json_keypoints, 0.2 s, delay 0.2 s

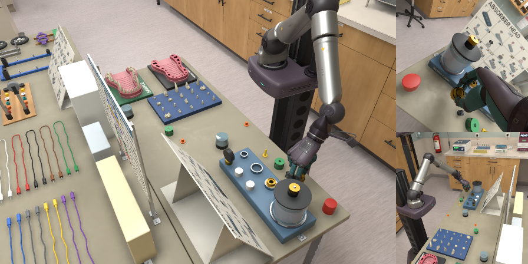R 265 557 91, 0 0 -100, 96 29 0, 23, tips 15 27 124, 24 65 125, 7 65 125, -10 42 56, -22 42 51. Base. Camera 792 1080 923, -23 -70 -67, -94 35 -5
{"arm": {"points": [264.5, 557.2, 211.1, 244.2, 551.0, 91.0, 285.1, 563.4, 91.1], "thumb": [14.9, 27.4, 124.3], "index": [24.0, 65.1, 125.3], "middle": [6.5, 65.3, 125.3], "ring": [-9.9, 42.0, 55.8], "little": [-22.1, 41.8, 50.7]}, "base": [0.0, 0.0, 0.000]}

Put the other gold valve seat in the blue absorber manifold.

{"arm": {"points": [338.9, 473.9, 221.8, 326.9, 471.7, 101.6, 354.8, 475.6, 102.0], "thumb": [16.2, 42.4, 120.3], "index": [22.7, 58.9, 123.6], "middle": [5.5, 58.2, 123.1], "ring": [-10.0, 42.2, 55.7], "little": [-21.7, 41.8, 50.7]}}
